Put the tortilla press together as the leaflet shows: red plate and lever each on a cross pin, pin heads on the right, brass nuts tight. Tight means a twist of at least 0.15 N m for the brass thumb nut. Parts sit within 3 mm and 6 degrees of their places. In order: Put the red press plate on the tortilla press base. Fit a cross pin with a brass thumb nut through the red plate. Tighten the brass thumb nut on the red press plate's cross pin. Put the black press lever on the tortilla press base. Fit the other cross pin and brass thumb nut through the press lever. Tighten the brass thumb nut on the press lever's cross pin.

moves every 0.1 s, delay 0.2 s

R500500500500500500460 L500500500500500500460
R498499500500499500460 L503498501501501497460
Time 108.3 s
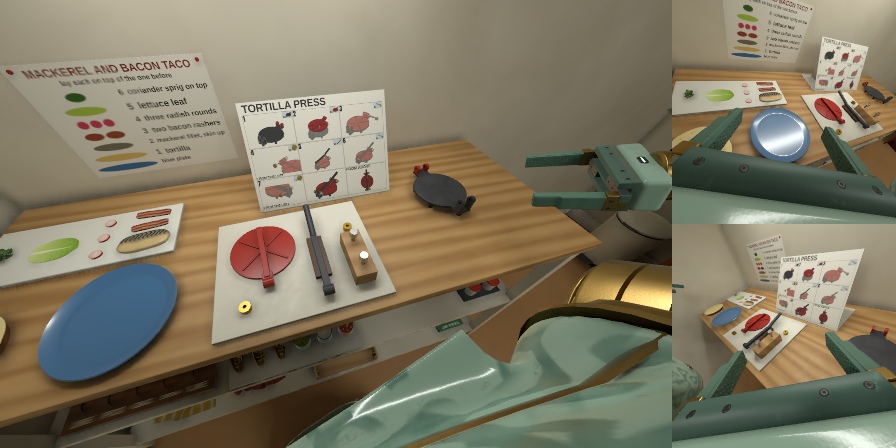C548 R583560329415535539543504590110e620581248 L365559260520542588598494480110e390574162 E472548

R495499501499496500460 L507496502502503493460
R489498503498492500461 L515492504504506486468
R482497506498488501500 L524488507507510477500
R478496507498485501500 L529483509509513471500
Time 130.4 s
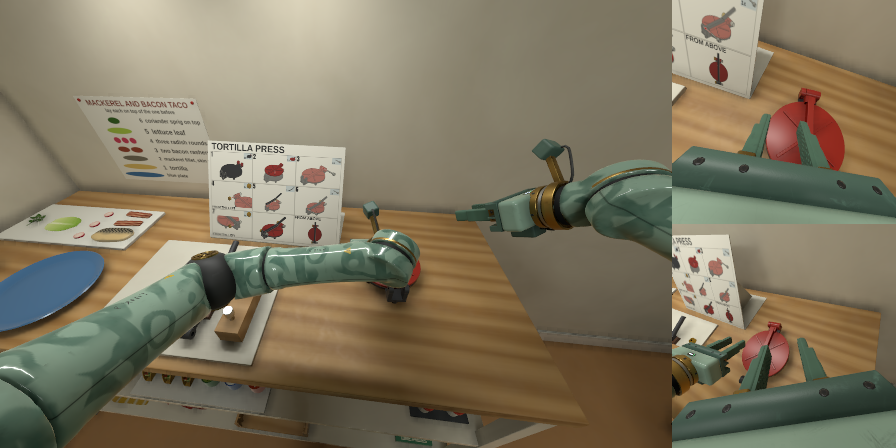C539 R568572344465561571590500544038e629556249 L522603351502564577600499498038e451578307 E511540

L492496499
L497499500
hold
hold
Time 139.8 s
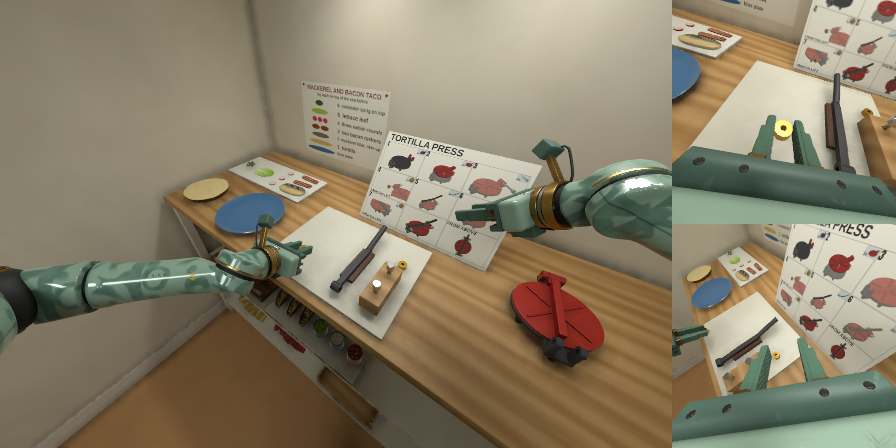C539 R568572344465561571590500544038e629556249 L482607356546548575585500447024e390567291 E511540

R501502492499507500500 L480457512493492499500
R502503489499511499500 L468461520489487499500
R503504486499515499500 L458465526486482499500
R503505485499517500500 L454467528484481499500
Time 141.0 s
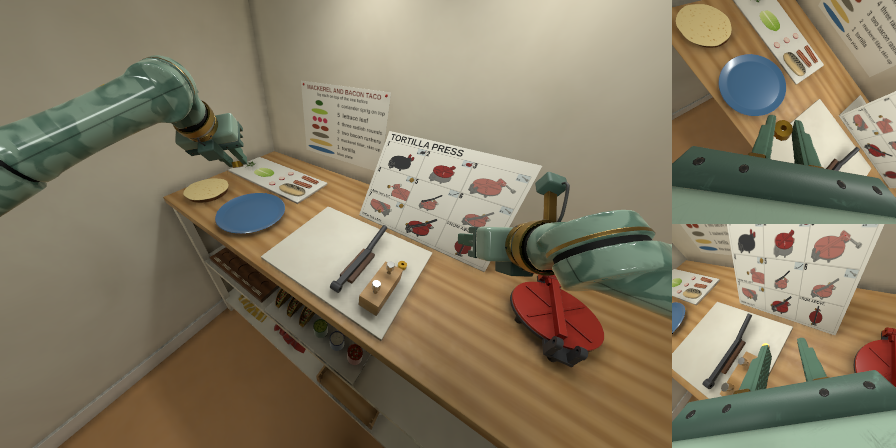C539 R566578330504564577600500495038e626558254 L442560381508581558599485507024e391536298 E511540

R443520493 Le500497499
R441519494499500500500
R443520494
R455525497
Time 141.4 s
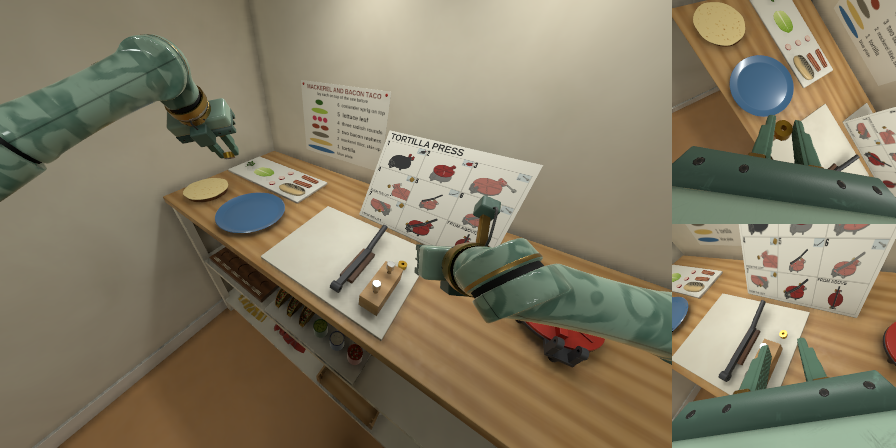C539 R545586327507564576600500490038e611565270 L438557383505584554598485513024e393533299 E511540

R470528501
R486525503500499500500
R496519504
R501510503
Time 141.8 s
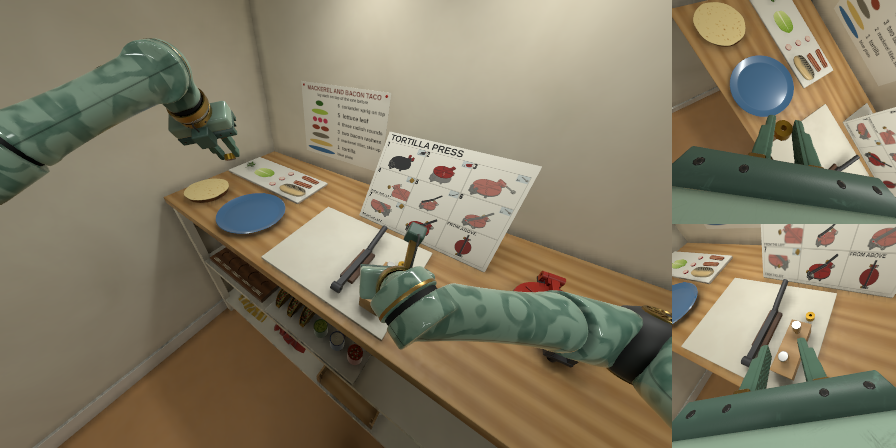C539 R526597326508565576600499490038e593573279 L439558384505584554598485513024e393534299 E511540

hold
hold
R500499499
hold
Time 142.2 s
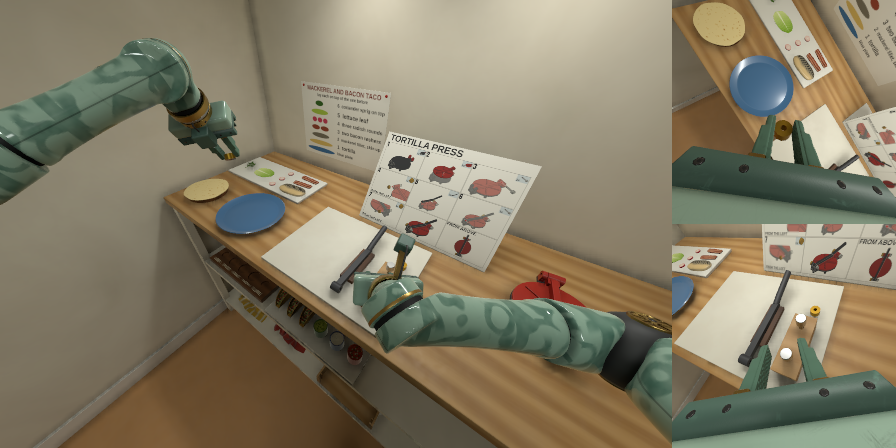C539 R525603328507565576600499491038e592575278 L439558384505584554598485513024e393534299 E511540

hold
hold
hold
R500500501
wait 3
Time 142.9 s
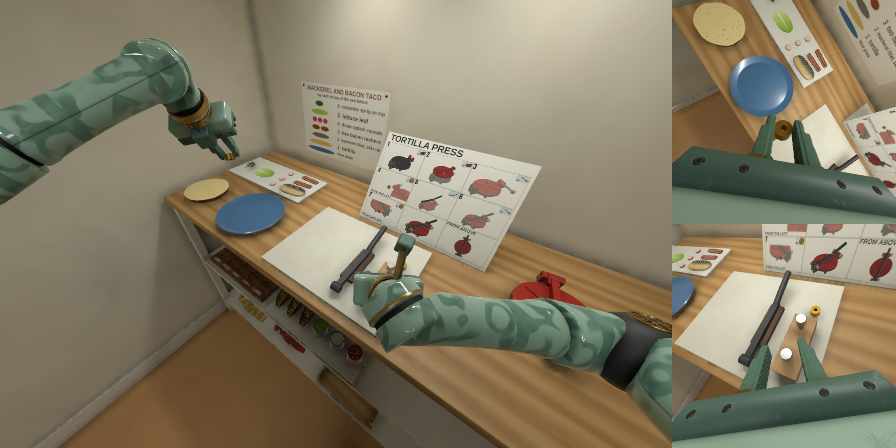C539 R525603328507565576600499491038e592575278 L439558384505584554598485513024e393534299 E511540

R500505502
R499512505499500500500
R500516506
R500516505
R501513504
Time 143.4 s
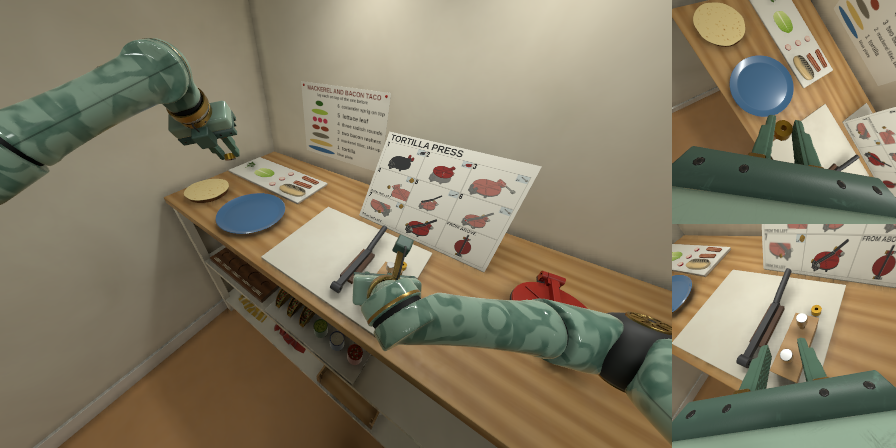C539 R525605329507565575600499491038e592575278 L439558384505584554598485513024e393534299 E511540

R500508502
R500504500
hold
hold
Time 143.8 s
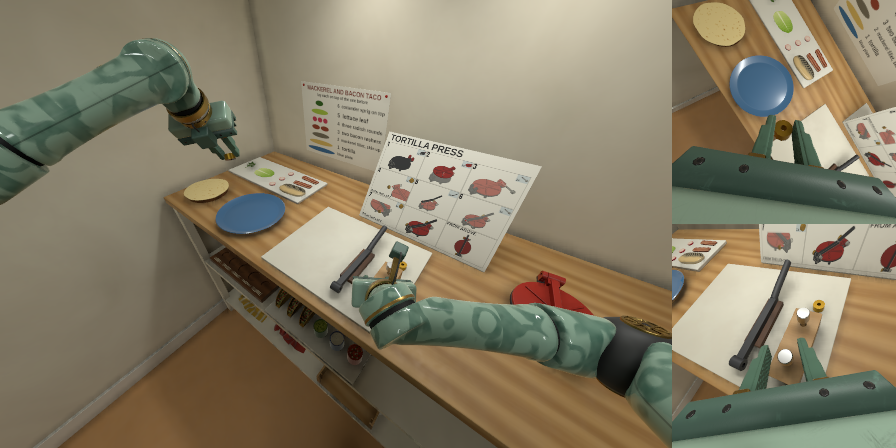C539 R525611331507566575600499491038e592577277 L439558384505584554598485513024e393534299 E511540

R500499500500500500462
hold
hold
hold
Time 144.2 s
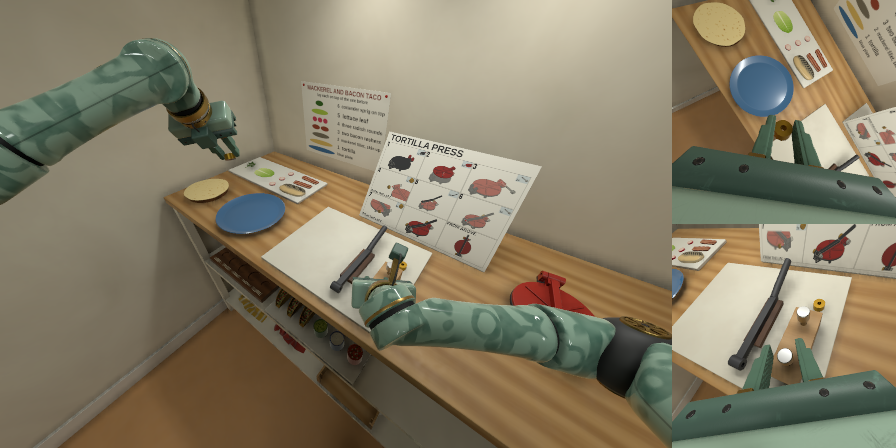C539 R525611331507566575600499491019e592577277 L439558384505584554598485513024e393534299 E511540

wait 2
R500495499
R500489499
R500479499
R500469499
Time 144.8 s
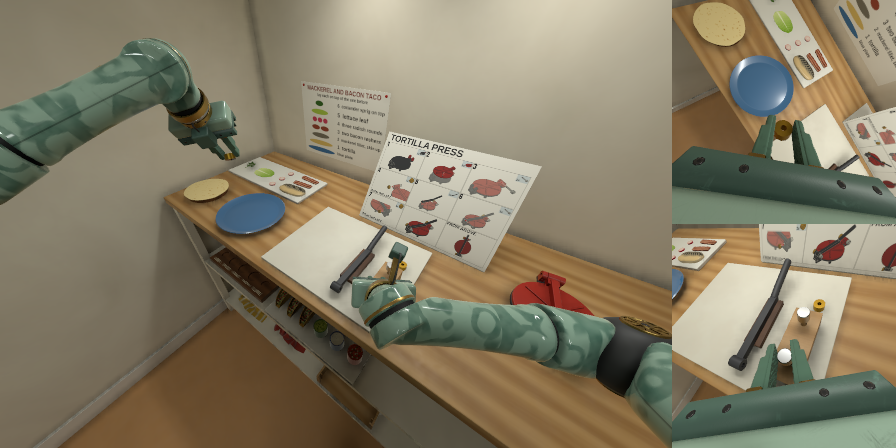C539 R525611331507566575600499491019e592576277 L439558384505584554598485513024e393534299 E511540

R500460500
R500454500
R500451500
R500449500
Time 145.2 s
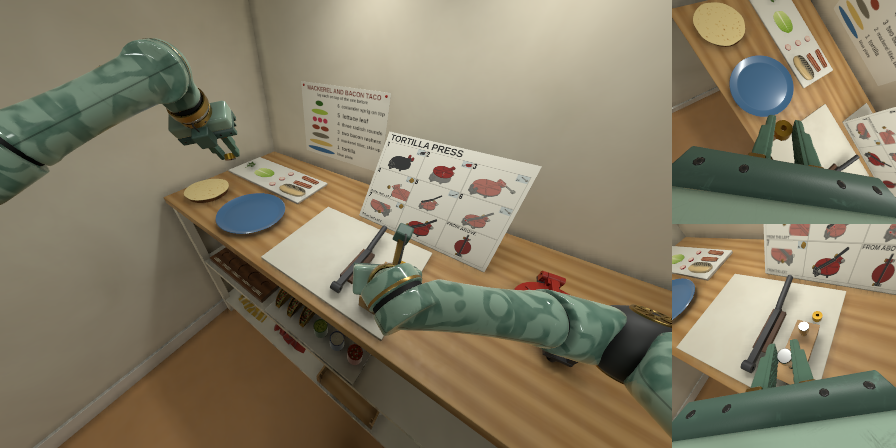C539 R525598331507566575600499491019e592572280 L439558384505584554598485513024e393534299 E511540

R500449499
R500449499
R500452500
R500458500
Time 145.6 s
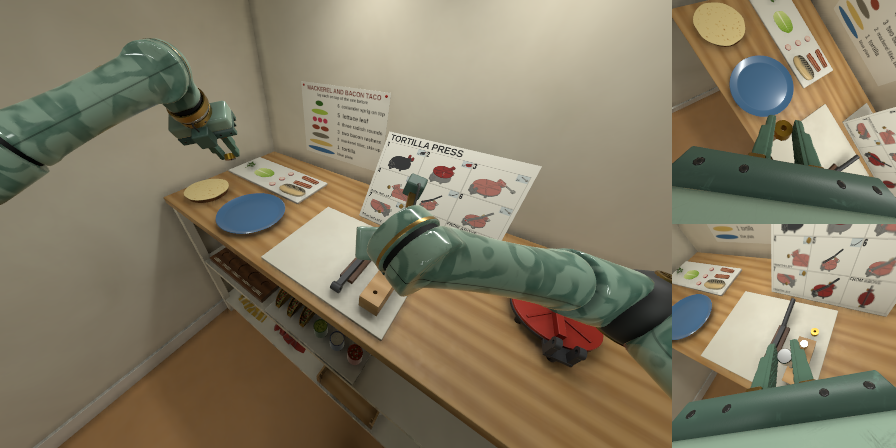C539 R525576331507566575600499491019e590560285 L439558384505584554598485513024e393534299 E511540

R500469499
R500481499
R500491499
R500497500
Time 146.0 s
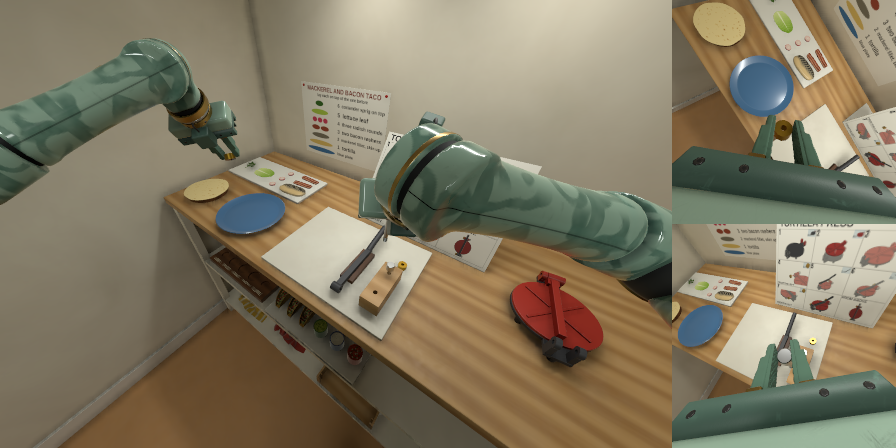C539 R525559331507566575600499491019e590544287 L439558384505584554598485513024e393534299 E511540

hold
hold
hold
B501492495
B503479486
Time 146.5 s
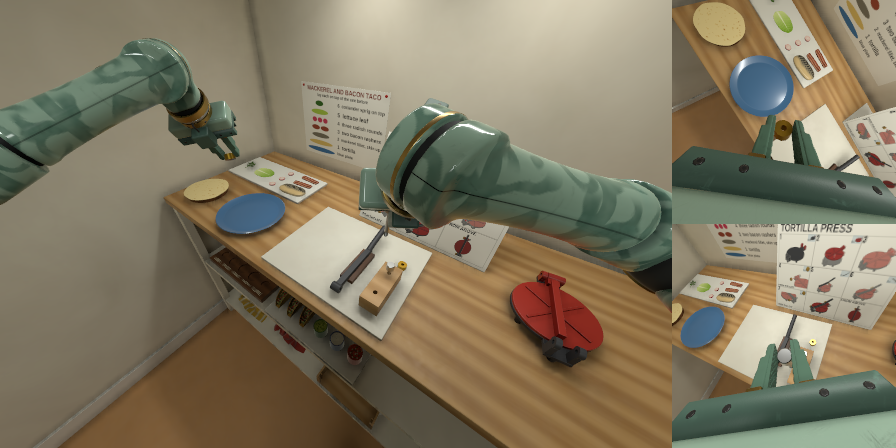C539 R525556331507566575600499491019e590542287 L439558384505584554598485513024e393534299 E511540

B505465478
B506454470
B507446465
R501499498 B507443463
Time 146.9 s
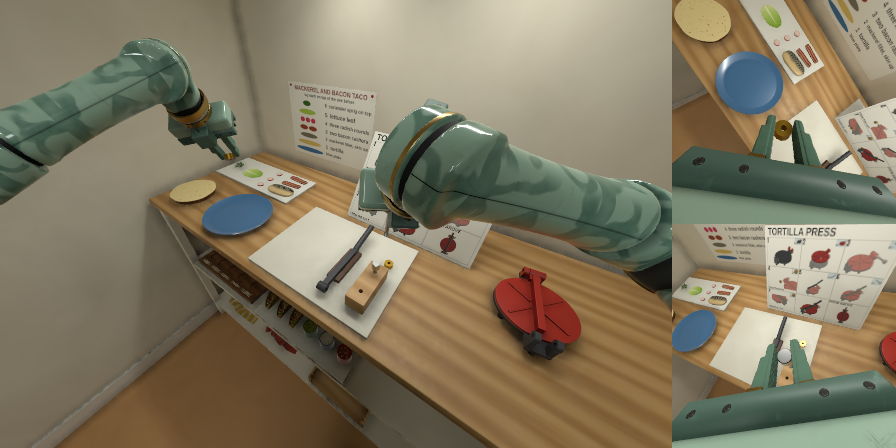C539 R525556331508566575600499491019e591542287 L439558384506584554598484513024e394534299 E511540

B507444463
B506449466
L499499499 B505458473
B504471482
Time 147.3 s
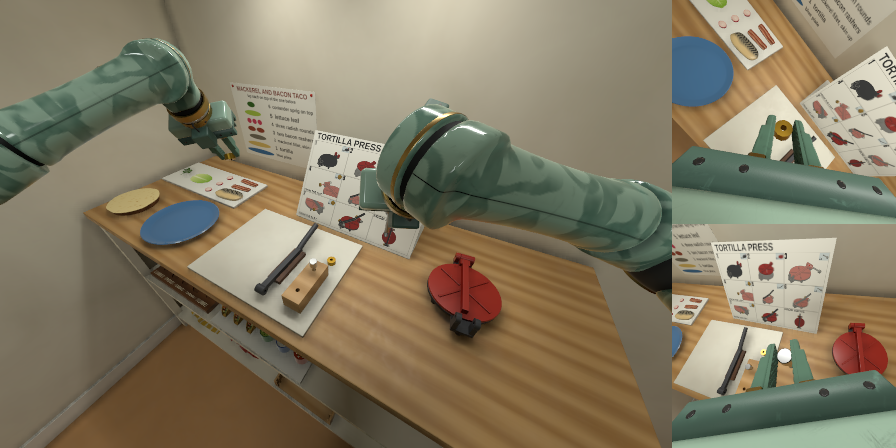C539 R525557331507566575600499491019e589542287 L439558384505584554598485513024e393534299 E511540

B503486491
hold
hold
hold
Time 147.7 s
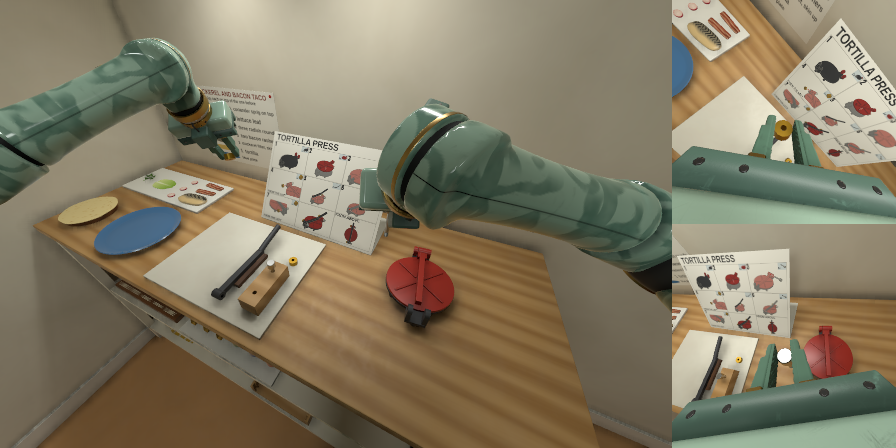C539 R525557331507566575600500491019e589542288 L438558384505584555598486513024e392534299 E511540

hold
hold
hold
hold
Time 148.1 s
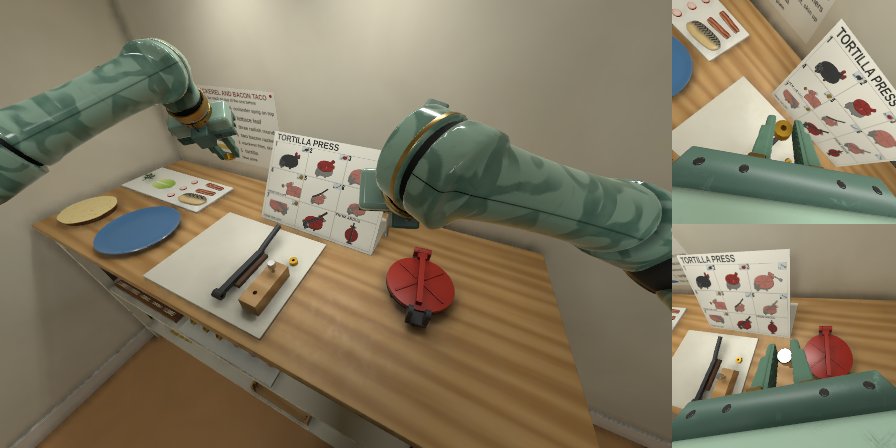C539 R525556331507566575600499491019e589542288 L438558384505584555598485513024e393534299 E511540

R500503499e503493500 L500503499e501507502
R501510500e506487500 L501510500e501517504
R500517501e507489500 L500518501e501527506
R500523501499500500500e506494501 L500524501e500530505
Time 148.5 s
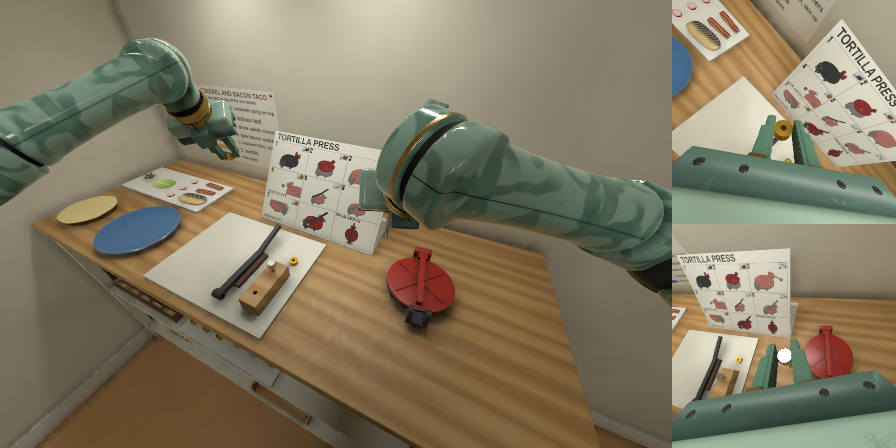C539 R525557331507566575600499491019e590540287 L438558384506584554598485513024e393534299 E511540

R500523500e505498502 L500524500499500500500e499527504
R500522499e503502503 L500522499e499527505
R500520499e502504503 L500520500e499526505
R500516499e502504503 L500517500e499523504
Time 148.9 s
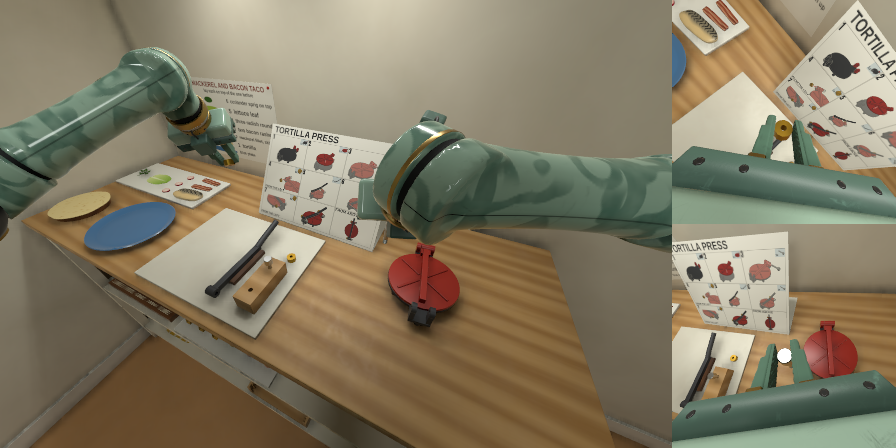C539 R524559329508566575600499491019e592531285 L438561381506584554598485513024e392539298 E511540

R500516499e501503503 L500516499e498521504
R500518499e501504503 L500518499e498523504
R500517499e501504503 L501517499e498523504
R500517499e500502502 L500517499e498523504
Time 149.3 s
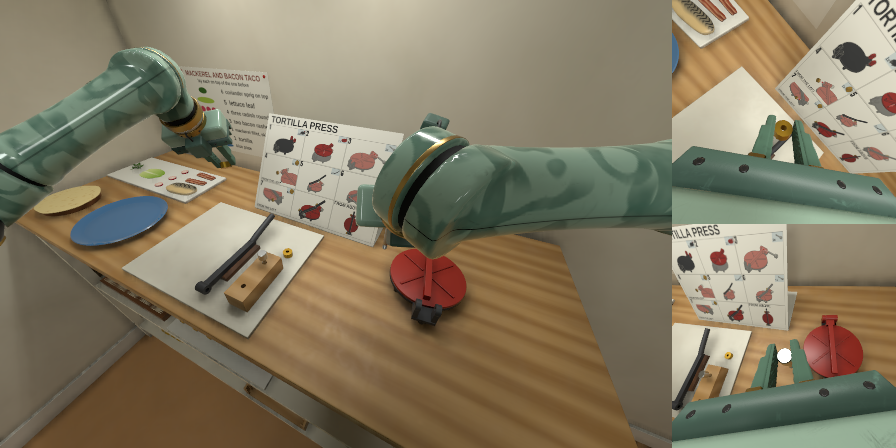C539 R524559325508566575600499491019e592524283 L437561378506584554598485513024e391541296 E511540

R500516498e499499501 L500516499e498523504
R500512498e499496499 L500511498501500500500e499521505
R499505498e498491497 L500503498e499514504
R499499498e500492497
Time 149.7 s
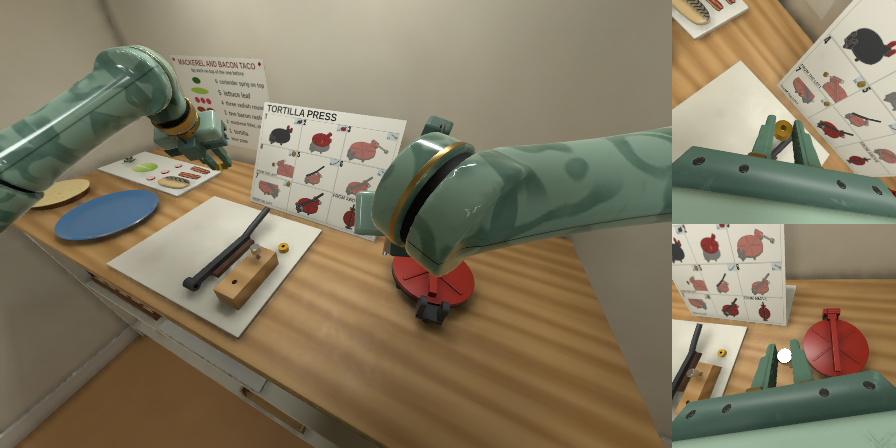C539 R523558321508566575600499491019e591516280 L436560373506584554598485513024e389543294 E511540

Re500495498
R500499499501500500500
hold
R500501500
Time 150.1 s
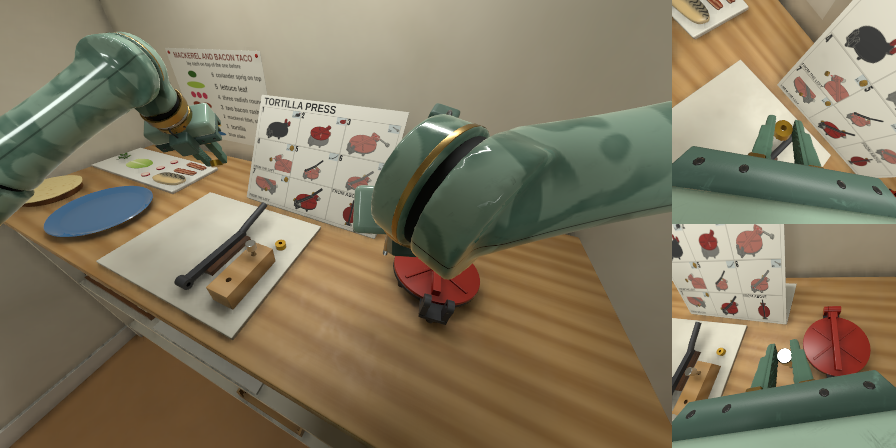C539 R522555319508566575600499491019e590509277 L436556371506584555598485513024e388542293 E511540

R500503505497501501500 L504500497499498499500
R499507512494503502500 L510499493498496498500
R497514525489506504500 L521499488496493496500
R495520539484509505500 L531500483493490494500
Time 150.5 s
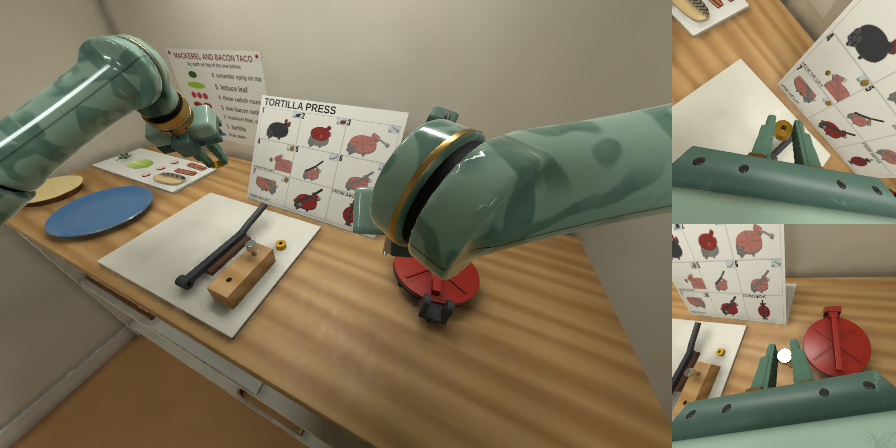C539 R522556320508567574600499490019e590510277 L437557371506584554598484514024e389542294 E511540

R494524547481511506500 L537500480492487493500
R494526550480513507500 L541500478491486492500
R496525548480513509500 L543500477491486491500
R499523543481514510500 L544501479491486490500
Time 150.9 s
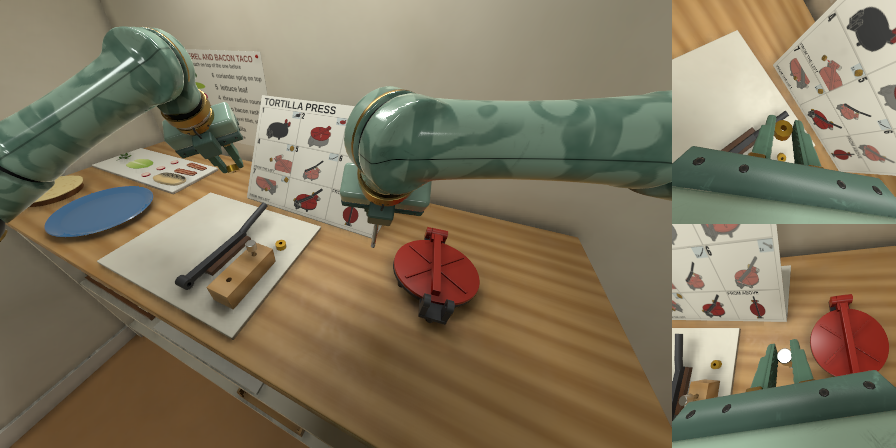C539 R520564335511583555597502477019e583518283 L449557364505588548593479530024e394539297 E511540

R509519532484516512500 L546503484492487489500
R520514520488518515500 L547507489493490488500
R534508506492520518500 L551510494494492487500
R545504496495523520500 L554513498495493486500
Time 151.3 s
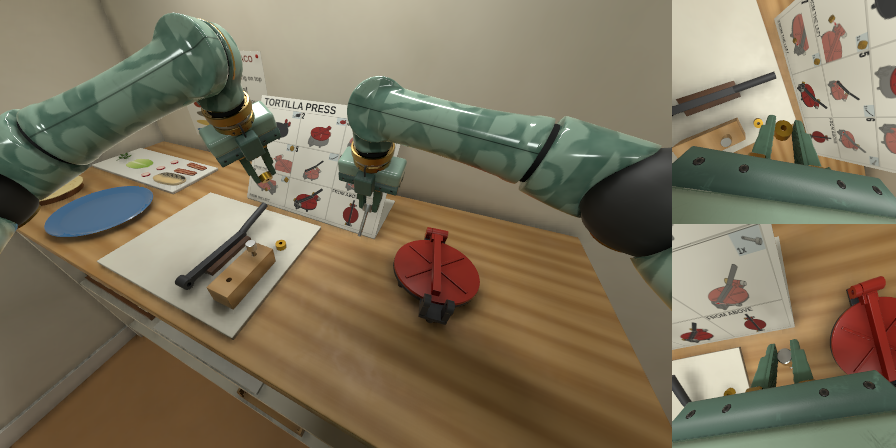C539 R521575353507596526589506455019e569528289 L468558356509592537581471552024e404533303 E511540

R550501489497524522500 L554514501495493485500
R552500486497525522500 L554514503496494485500
R553498486497525522500 L554514504496494485500
R554498486496525522500 L554515504496494484500
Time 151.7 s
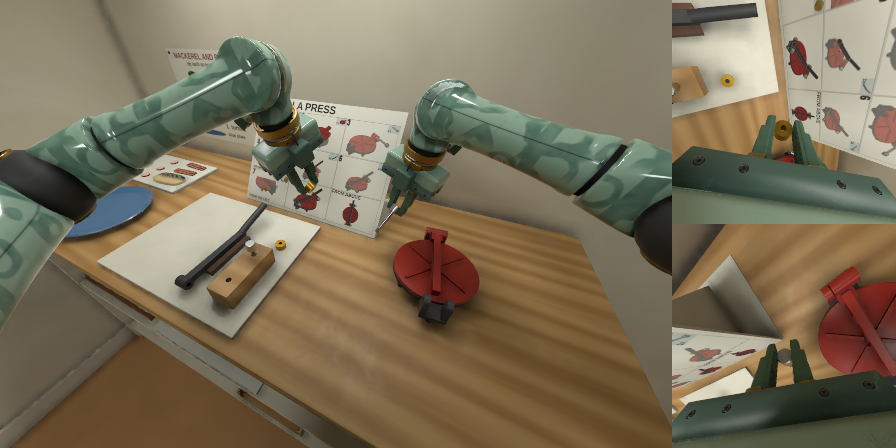C539 R538578353485597519564524428019e588534284 L491564354523592530567462564024e415537309 E511540

R554498486496526523500 L554515503496494484500
R554498486497526523500e546513456 L553514504496493484500
R554498487498525522500e539511456 L552514504497493485500
R552499488498524521500 L551514504497494485500
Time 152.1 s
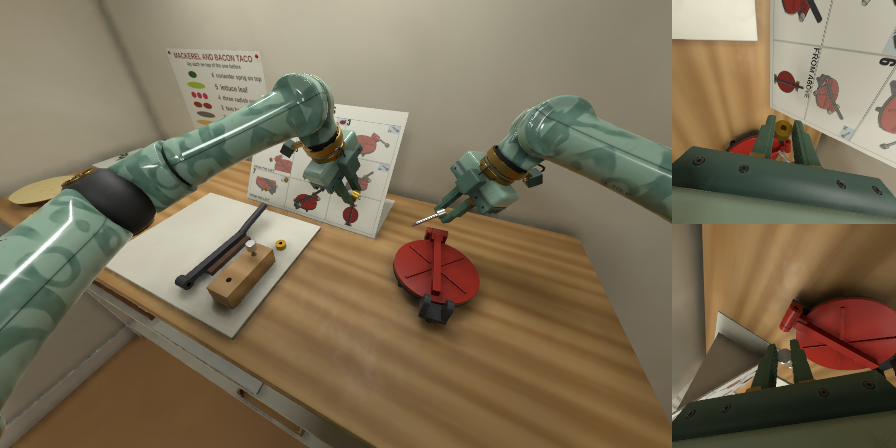C539 R561577348462589526521535409019e613540269 L515570356540588527551454573024e429544313 E511540

R542505490498520517500 L545517503497495487500
R529511494498514513500 L535519502498496490500
R512518498499508508500 L523520500500498494500
R500523500500504503500 L513520499
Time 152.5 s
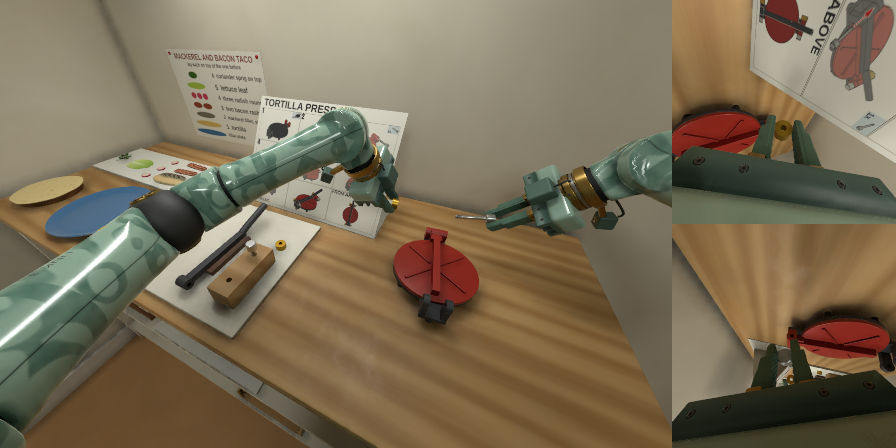C539 R583578343448576539478532408019e627546251 L537578357555580525534451580024e443553313 E511540

R495519501 L506517498
R496512501500500500500 L503511499
R498506500 L501505499
L500501499
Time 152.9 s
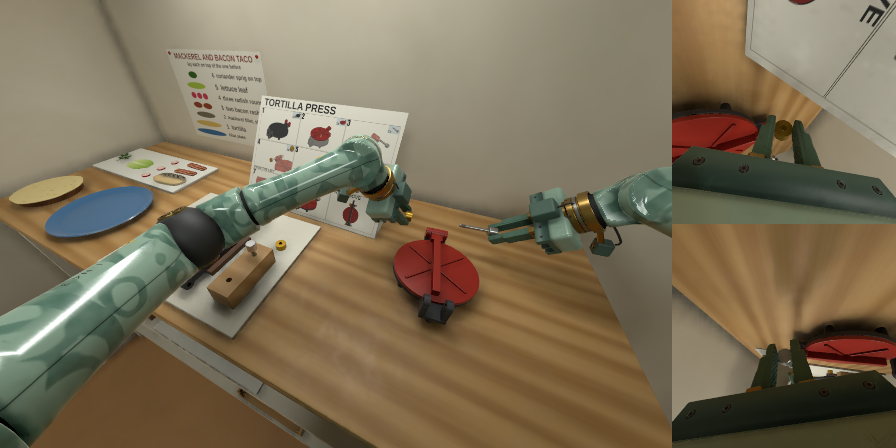C539 R586587343446572543468530410019e629551248 L544586357559577526530449581024e448559311 E511540

R499499499
hold
hold
hold
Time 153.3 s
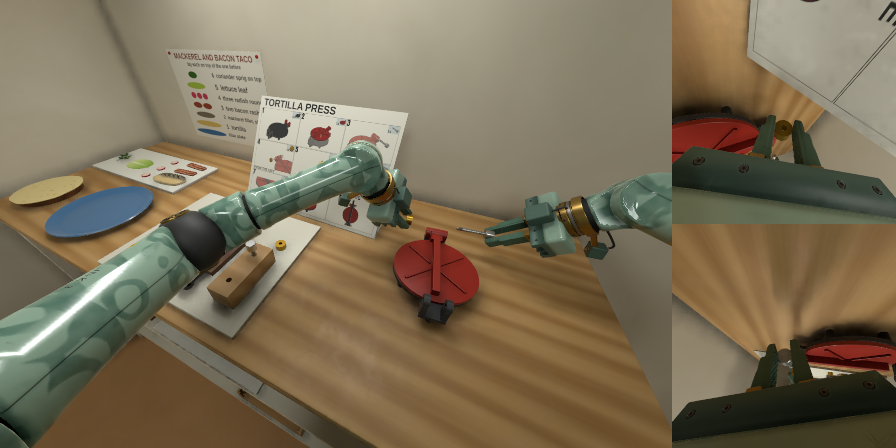C539 R585589343446573543468529410019e628552248 L544588356559577526530449581024e448560311 E511540

hold
hold
R500499499 L501499500
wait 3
R499504500 L500502499499500499500
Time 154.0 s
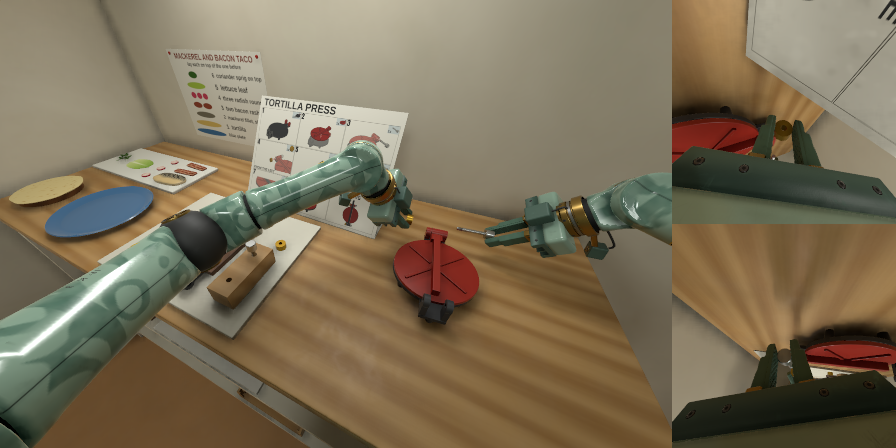C539 R585588343446573543468529410019e628551248 L545588357559577526530449581024e448560311 E511540

R497510500500499500500 L501505498
R497513500 L502510498497499500500
R499511500 L502513498496499501500
R499507500 L502511498497500500500
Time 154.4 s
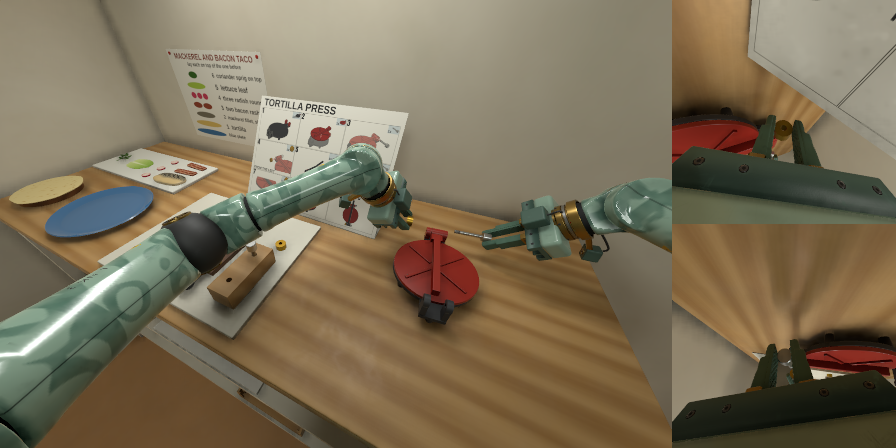C539 R584592343446573542469529410019e628553248 L545589356559577525530450581024e448560311 E511540

R498505500 L501506498
R497502500 L500502499
R495500501
R494499501
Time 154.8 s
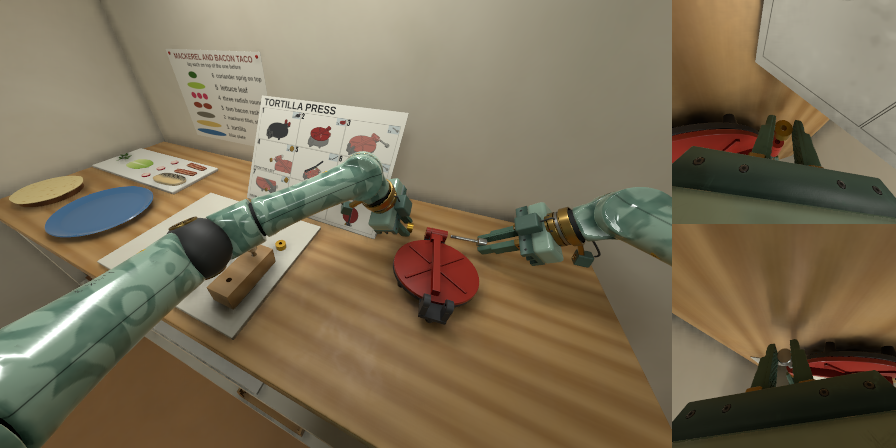C539 R584595343446573542469529410019e628554249 L546594356559578523529453583024e450562310 E511540

R493499502
R493499502
R493499501e499496503
R494499501500503501500
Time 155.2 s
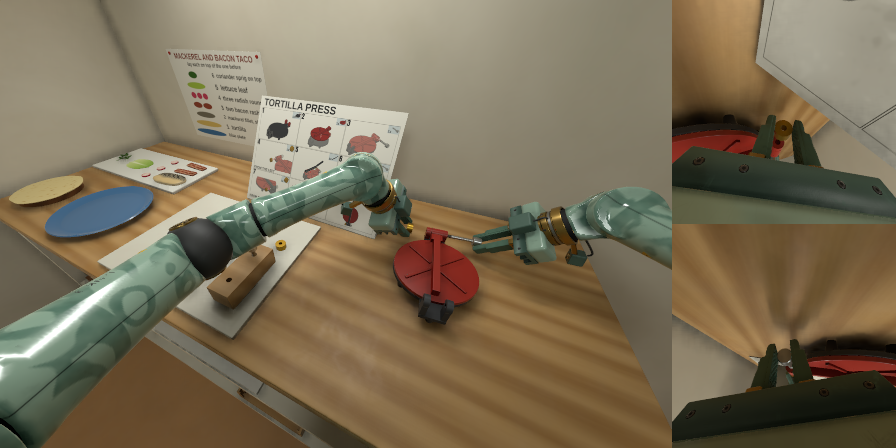C539 R581595344446573542469529410019e627555250 L546594356559578523529453583024e450563310 E511540

R496499501
R498499500500499501500
R499499500500495500500
R499499500500499499500
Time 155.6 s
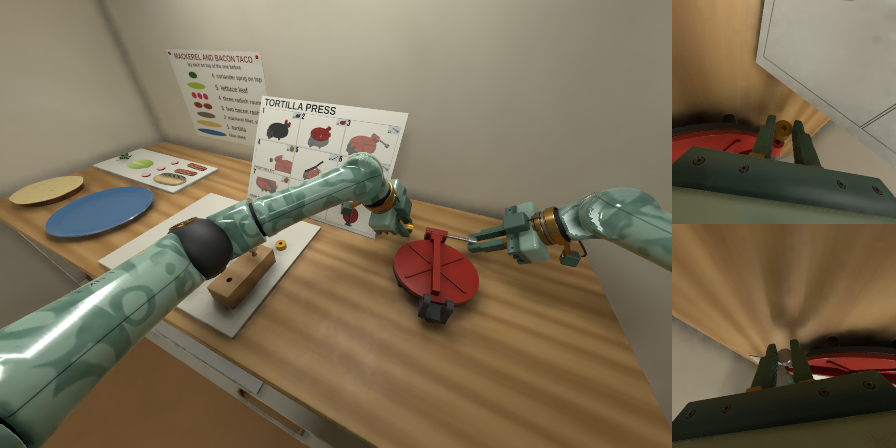C539 R579595345446572543467529410019e627554251 L546594356559578523529453583024e450563310 E511540

R499499500500504499500
R499499499500501499500
R499499499500495499500
R499499500500497500500
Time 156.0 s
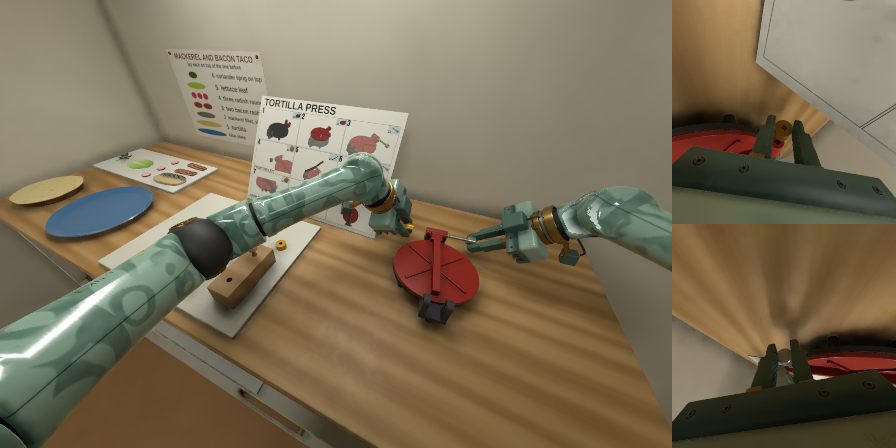C539 R579595345446573543468529410019e626554251 L546594356559578523529453583024e450563310 E511540

R498499499500501501500
R498499499500502501500
R498499500
hold
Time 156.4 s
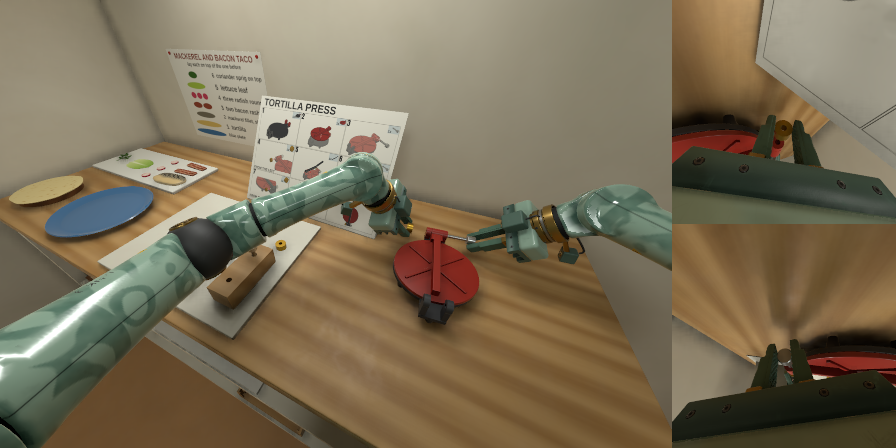C539 R579595345445573542469529409019e626554252 L546594356559578523529453583024e450563310 E511540

R499499500
hold
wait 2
R498499500500500499500 L504499497494500503500
R497499500500501499500 L507499495489500505500
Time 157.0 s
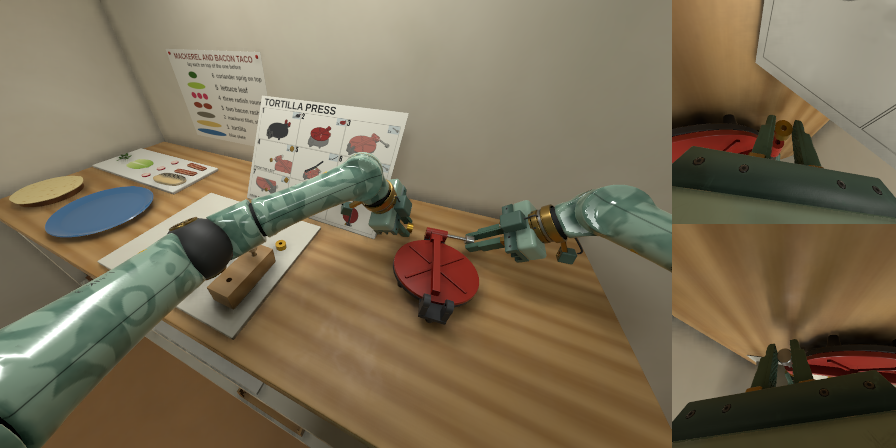C539 R578595345445573542469529409019e626554252 L546594356559578523529453583024e450563310 E511540

R497499500500503500500 L505499496492500503500
R497499501501504501500 L501499498
R497499501501499500500
R498499500500494500500
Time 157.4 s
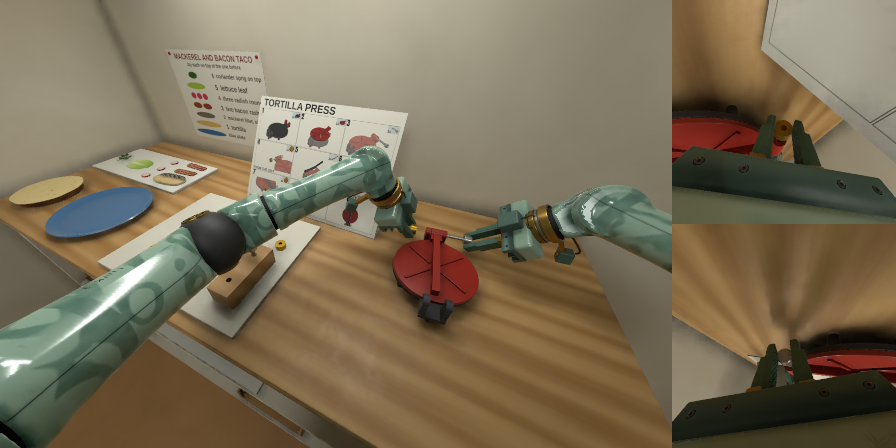C539 R577595346447573543467529410019e626554252 L548594355555582514531464588024e455559310 E511540

R499499500499499500500
R499499499500505499500
R500499499500501498500
R500499500500494499500
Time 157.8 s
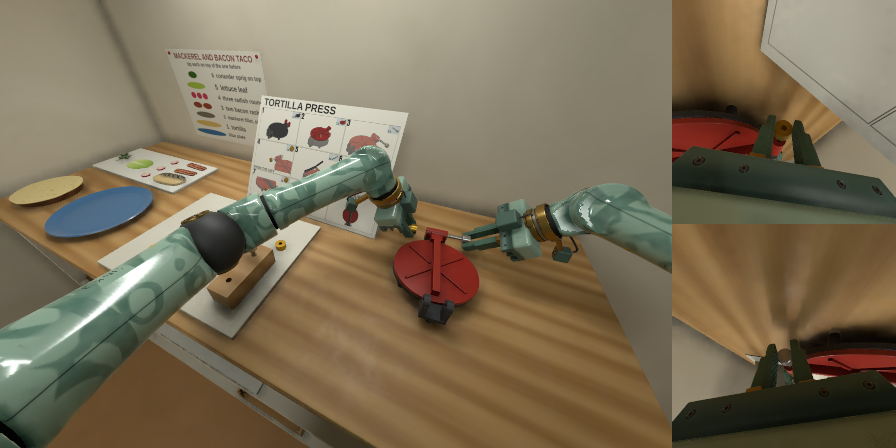C539 R576595346446573542468529410019e625554253 L548594355555582514531464588024e456559310 E511540

R499499500500497500500
R498500499500502501500
R498499499
R498499500500501500500
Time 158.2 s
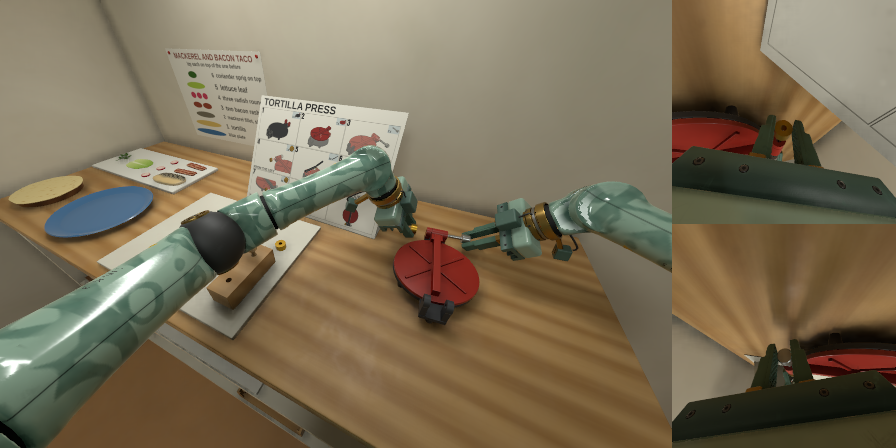C539 R576595346446573541470529409019e625554253 L548594355555582514531464588024e456559310 E511540

R498499500
hold
hold
hold
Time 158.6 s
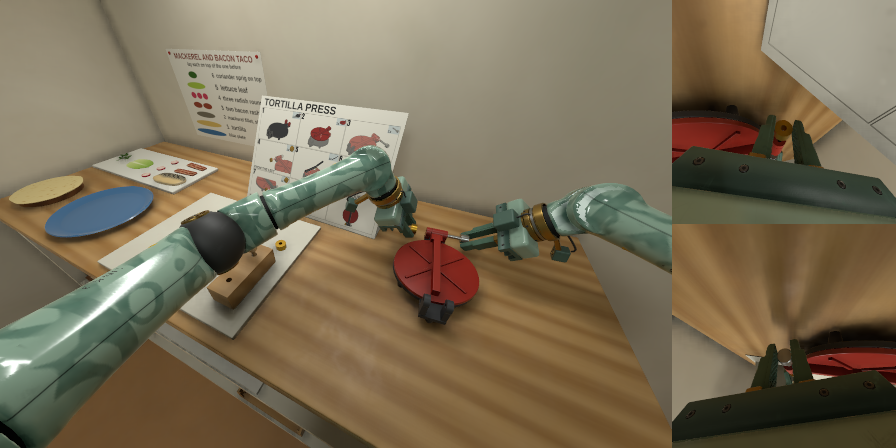C539 R575595346447573542469529410019e625554253 L548594355555582514531464588024e456559310 E511540

R497499500
R495499501500501499500
R494499501
R494499501
R493499502
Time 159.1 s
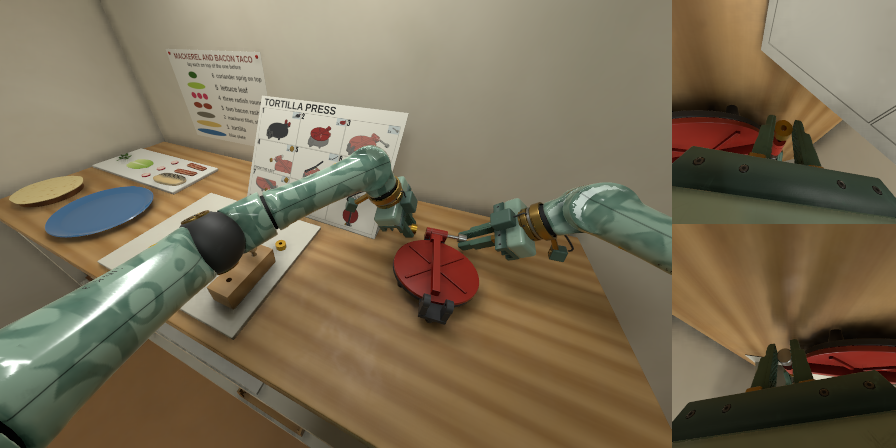C539 R574595346448574542468529410019e625554254 L548594355555582514531464588024e456559310 E511540

R493499502
R495499501500502501500
R497499501500503501500
R498499500500499500500
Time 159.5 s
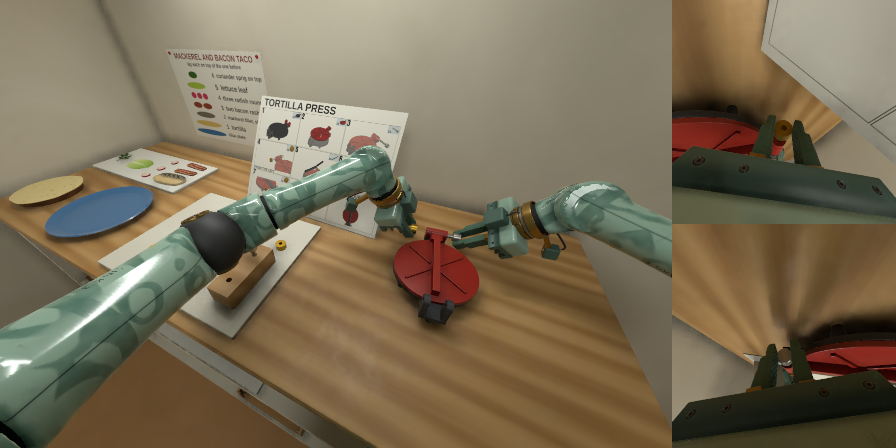C539 R571595347448574542468529410019e624554255 L548594355555582514531464588024e456559310 E511540

R498499500500495500500
R499499500500499500500
R499499499500505499500e502494499
R499499499500501499500
